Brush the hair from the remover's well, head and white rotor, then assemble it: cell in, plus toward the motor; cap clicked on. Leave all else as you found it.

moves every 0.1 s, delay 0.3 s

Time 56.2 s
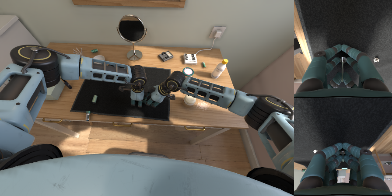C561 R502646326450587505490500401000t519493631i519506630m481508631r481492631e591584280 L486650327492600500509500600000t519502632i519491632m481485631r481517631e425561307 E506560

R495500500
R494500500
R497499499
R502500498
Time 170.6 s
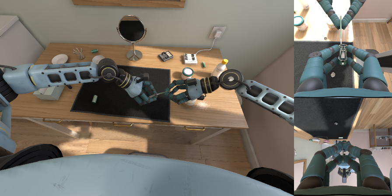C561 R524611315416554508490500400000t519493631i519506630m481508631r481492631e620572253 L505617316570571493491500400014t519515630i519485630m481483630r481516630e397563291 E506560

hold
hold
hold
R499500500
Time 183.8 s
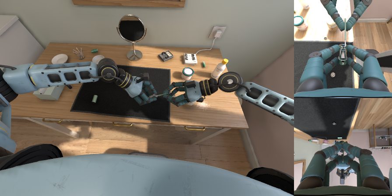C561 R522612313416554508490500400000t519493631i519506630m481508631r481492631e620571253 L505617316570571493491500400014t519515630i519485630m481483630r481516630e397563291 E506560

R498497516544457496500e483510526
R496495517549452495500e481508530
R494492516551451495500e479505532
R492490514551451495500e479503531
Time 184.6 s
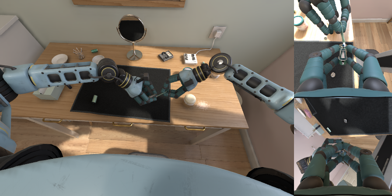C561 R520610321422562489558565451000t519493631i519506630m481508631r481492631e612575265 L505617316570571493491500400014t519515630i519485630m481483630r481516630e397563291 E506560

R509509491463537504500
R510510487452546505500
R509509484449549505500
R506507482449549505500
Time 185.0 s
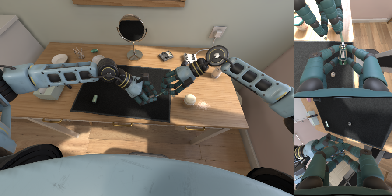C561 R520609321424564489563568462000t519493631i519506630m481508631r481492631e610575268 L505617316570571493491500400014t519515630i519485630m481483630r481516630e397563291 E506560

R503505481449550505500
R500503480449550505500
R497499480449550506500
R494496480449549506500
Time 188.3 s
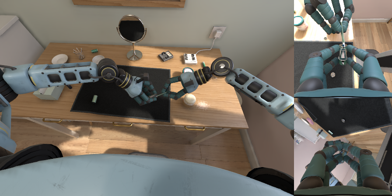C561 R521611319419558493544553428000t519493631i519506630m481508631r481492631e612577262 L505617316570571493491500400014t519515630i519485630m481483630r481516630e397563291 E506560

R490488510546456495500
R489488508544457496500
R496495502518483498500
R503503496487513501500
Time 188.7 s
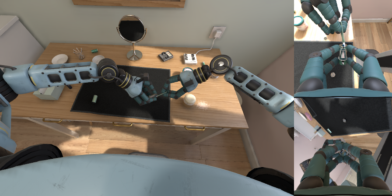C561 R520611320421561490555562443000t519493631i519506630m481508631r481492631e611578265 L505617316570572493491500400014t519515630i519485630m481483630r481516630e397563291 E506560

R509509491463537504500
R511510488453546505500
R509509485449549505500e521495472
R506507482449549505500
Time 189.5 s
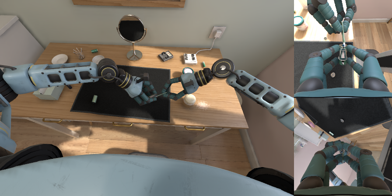C561 R521612318418557496533543416000t519493631i519506630m481508631r481492631e614577260 L505617316570571493491500400014t519515630i519485630m481483630r481516630e396563291 E506560

R492493482449549506500
R490491484449549506500
R488489487449550506500
R486487491449550506500
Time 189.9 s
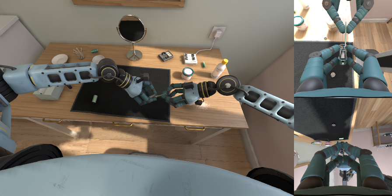C561 R521612311418555515470479407000t519493631i519506630m481508631r481492631e621570250 L505617316570571493491500400014t519515630i519485630m481483630r481516630e397563291 E506560

R486486495448550506500
R487487499454545505500
R495495500482519502500
R503503500513488499500
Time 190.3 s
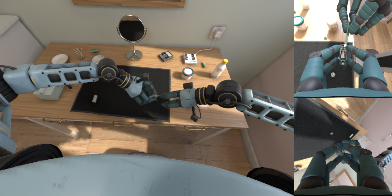C561 R517609307426562525433436463000t519493631i519506630m481508631r481492631e621568252 L505617316570571493491500400014t519515630i519485630m481483630r481516630e397563291 E506560

R510510500537464497500
R513513502547454496500
R513512507551451495500
R512511511552451495500
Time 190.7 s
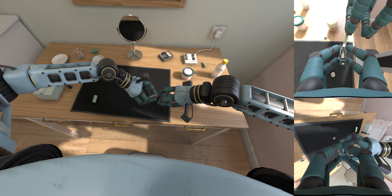C561 R516607307429565526430430484000t519493631i519506630m481508631r481492631e621569252 L505617316570571493491499400014t519515630i519485630m481483630r481516630e397563291 E506560

R510508514552451495500
R508506516552450495500
R505503517552450495500
R503500518552450495500
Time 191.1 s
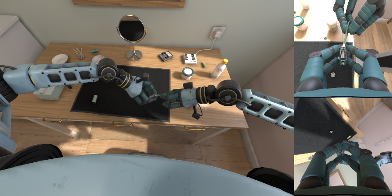C561 R519611309420557519451457424000t519493631i519506630m481508631r481492631e621569250 L505617316570571493491500400014t519515630i519485630m481483630r481516630e397563292 E506560

R500497518552450495500
R497495517552450495500
R494492516551450495500
R491490514551450495500
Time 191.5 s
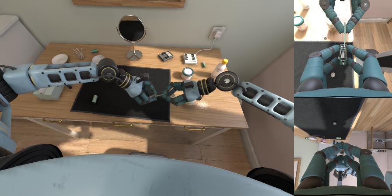C561 R522612316416555502511520403000t519493631i519506630m481508631r481492631e616576257 L505617316570571493491500400014t519515630i519485630m481483630r481516630e397563291 E506560

R490488511551451495500
R489488507546456496500
R496495502519483498500
R503503497487513501500
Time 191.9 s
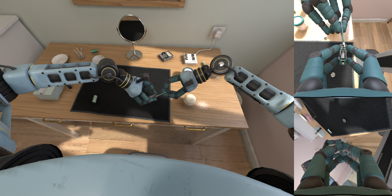C561 R520611320421561490554561442000t519493631i519506630m481508631r481492631e611578265 L505617316570572493491500400014t519515630i519485630m481483630r481516630e397563291 E506560

R509509491463537504500
R511510487452547505500
R509509484449549505500e522495471
R506507482449549505500
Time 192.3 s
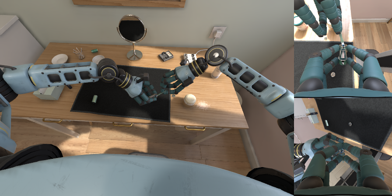C561 R519609322426566487567571479000t519493631i519506630m481508631r481492631e608578269 L505617316570571493491500400014t519515630i519485630m481483630r481516630e397563291 E506560

R503505481449549505500
R500502480449550505500
R497499480449550505500
R495496480449550506500
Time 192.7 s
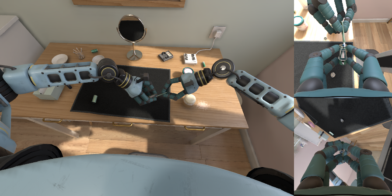C561 R521612318418557496533542416000t519493631i519506630m481508631r481492631e614577260 L505617316570571493491499400014t519515630i519485630m481483630r481516630e396563291 E506560

R492493482449549506500
R490491484449549506500
R487489488449549506500
R486487491449550506500
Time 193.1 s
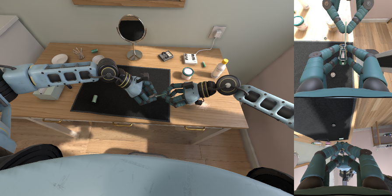C561 R521612312417555513476486404000t519493631i519506630m481508631r481492631e620571251 L505617316570571493491500400014t519515630i519485630m481483630r481516630e397563291 E506560

R485486496449550506500
R487487499454545505500
R495495500482519502500
R504503499513488499500
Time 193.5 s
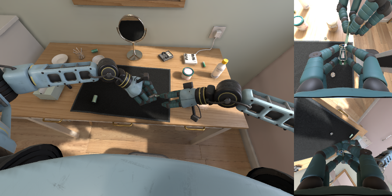C561 R517608307426562525433435463000t519493631i519506630m481508631r481492631e621568252 L505617316570571493491500400014t519515630i519485630m481483630r481516630e397563291 E506560

R511510500537464496500
R514512502547454496500
R513512507550451495500
R512511511551451495500
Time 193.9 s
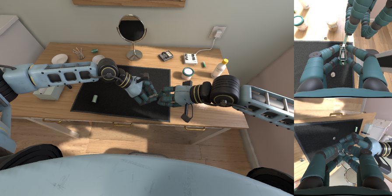C561 R515607307430566527430429492000t519493631i519506630m481508631r481492631e620569254 L505617316570571493491499400014t519515630i519485630m481483630r481516630e397563291 E506560

R510509514552451495500
R508506515550453496500
R506501511536466497500
R505497505520481499500
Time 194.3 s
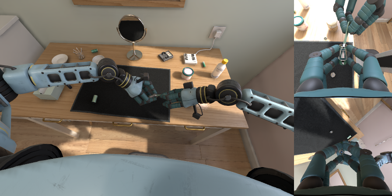C561 R519611309420557519451457425000t519493631i519506630m481508631r481492631e622569250 L505617316570571493491500400014t519515630i519485630m481483630r481516630e397563292 E506560

R506494501
R507492498
hold
R503496498
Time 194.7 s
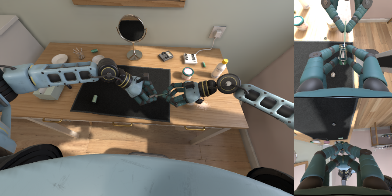C561 R522612313416554509488498401000t519493631i519506630m481508631r481492631e620572252 L505617316570571493491500400014t519515630i519485630m481483630r481516630e397563291 E506560

hold
hold
hold
R505495499501499499500
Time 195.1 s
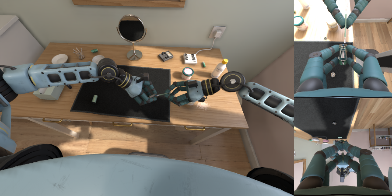C561 R524610313416553508490500400000t519493631i519506630m481508631r481492631e620571251 L505617316570571493491500400014t519515630i519485630m481483630r481516630e397563291 E506560

R510491499504497499500
R510492499514490498500
R506497499525482498500
R502502499533475497500
R499505500537473496500
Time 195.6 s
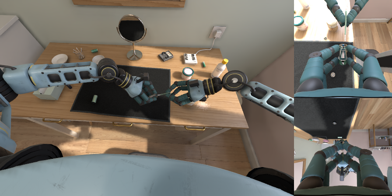C561 R525609313416554508491501400000t519493631i519506630m481508631r481492631e621570250 L505617316570571493491500400014t519515630i519485630m481483630r481516630e397563291 E506560

R498507500539472496500
R497507500539472496500
R497507499539472496500
R497507499539472496500
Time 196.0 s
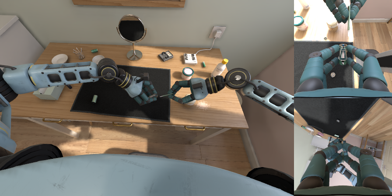C561 R527609313416554505515533407000t519493631i519506630m481508631r481492631e621571250 L505617316570571493491500400014t519515630i519485630m481483630r481516630e397563291 E506560

R497507499539472496500
R497508499538472496500
R497508500538472496500
R497508500538472496500
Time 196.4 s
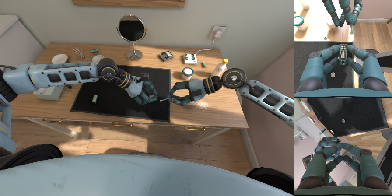C561 R526611313417556503546570446000t519493631i519506630m481508631r481492631e619575252 L505617316570571493491500400014t519515630i519485630m481483630r481516630e397563291 E506560

R498507500539472496500
R498507499539472496500e497503502
R497507499539472496500e497503502
R497507499538472496500e497503502
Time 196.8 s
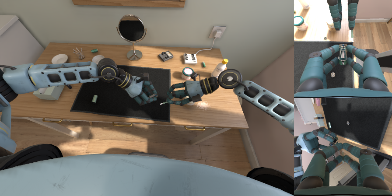C561 R525614313419559502559581498000t519493631i519506630m481508631r481492631e617578252 L505617316570571493491500400014t519515630i519485630m481483630r481516630e397563291 E506560

R497508500538472496500
R498508500538472496500
R498508500539472496500
R497507499537473497500
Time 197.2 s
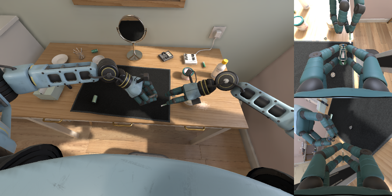C561 R524617313421561503556570545000t519493631i519506630m481508631r481492631e617579253 L505617316570571493491500400014t519515630i519485630m481483630r481516630e397563291 E506560

R498504499526480498500
hold
R500501499505496499500
hold
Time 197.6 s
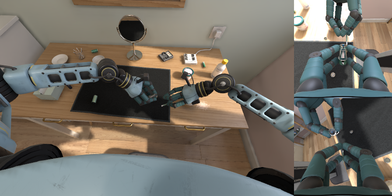C561 R524620314423563505533534588000t519493631i519506630m481508631r481492631e616581252 L505617316570571493491500400014t519515630i519485630m481483630r481516630e397563291 E506560

hold
hold
R498502499512492499500
R497504499523484498500
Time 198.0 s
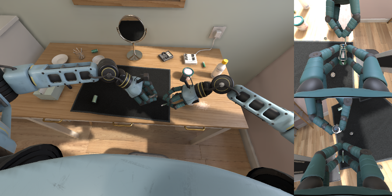C561 R524621314423563505528526592000t519493631i519506630m481508631r481492631e616581252 L505617316570571493491500400014t519515630i519485630m481483630r481516630e397563291 E506560

R494508500524482498500
R492510500518487498500
R492509500
R495505499
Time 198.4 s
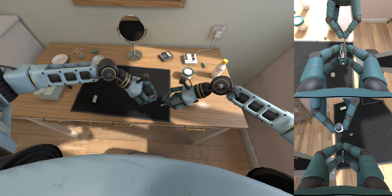C561 R523622314423563507518512598000t519493631i519506630m481508631r481492631e615581252 L505617316570571493491500400014t519515630i519485630m481483630r481516630e397563291 E506560

hold
hold
hold
R501497500494505501500
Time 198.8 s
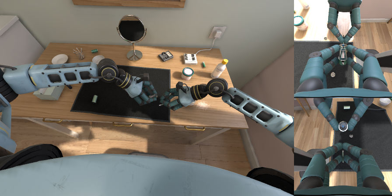C561 R521624314423564508510500599000t519493631i519506630m481508631r481492631e614583253 L505617316570571493491500400014t519515630i519485630m481483630r481516630e397563291 E506560

R502493501486510501500
R503489502476518501500
R504486503468524502500
R505484503463528502500
R505484503461529503500
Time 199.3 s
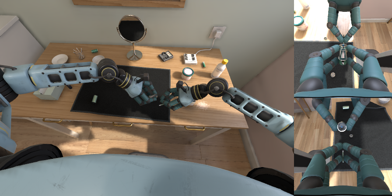C561 R521623314423564507517510598000t519493631i519506630m481508631r481492631e614583253 L505617316570571493491500400014t519515630i519485630m481483630r481516630e397563291 E506560

R505484503461529503500
R505484503461529502500
R506483503461529502500 Lt500484493i500525487m500530483
R505483503460530501500
